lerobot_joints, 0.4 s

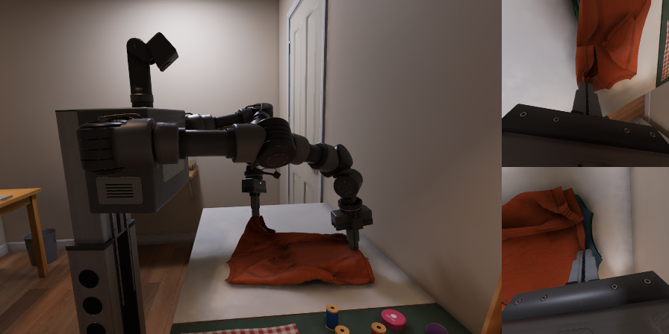R joints 92 -12 -130 37 -55 28 -125, 691 -29 62, 14 8 -99, 98 9 15, 3. L joints 101 28 -110 134 -53 -9 -12, 383 95 126, 3 -34 -94, -41 -86 30, 2. Torso joints 724. Base. Camera 403 -848 468, -3 98 -18, 100 3 -2
{"right_j1.pos": 91.7, "right_j2.pos": -11.7, "right_j3.pos": -129.8, "right_j4.pos": 37.0, "right_j5.pos": -55.0, "right_j6.pos": 27.6, "right_j7.pos": -125.5, "right_grip.pos": 2, "left_j1.pos": 101.4, "left_j2.pos": 27.6, "left_j3.pos": -110.4, "left_j4.pos": 134.1, "left_j5.pos": -53.3, "left_j6.pos": -9.5, "left_j7.pos": -11.8, "left_grip.pos": 2, "t1.pos": 724.2, "forward.pos": 0.0, "left.pos": 0.0, "turn_left.pos": 0.0}

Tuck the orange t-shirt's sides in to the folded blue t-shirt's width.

{"right_j1.pos": 90.2, "right_j2.pos": -14.2, "right_j3.pos": -132.1, "right_j4.pos": 30.3, "right_j5.pos": -55.6, "right_j6.pos": 31.3, "right_j7.pos": -127.9, "right_grip.pos": 21, "left_j1.pos": 101.2, "left_j2.pos": 27.7, "left_j3.pos": -110.4, "left_j4.pos": 134.0, "left_j5.pos": -53.2, "left_j6.pos": -9.6, "left_j7.pos": -12.0, "left_grip.pos": 0, "t1.pos": 725.2, "forward.pos": 0.0, "left.pos": 0.0, "turn_left.pos": 0.0}
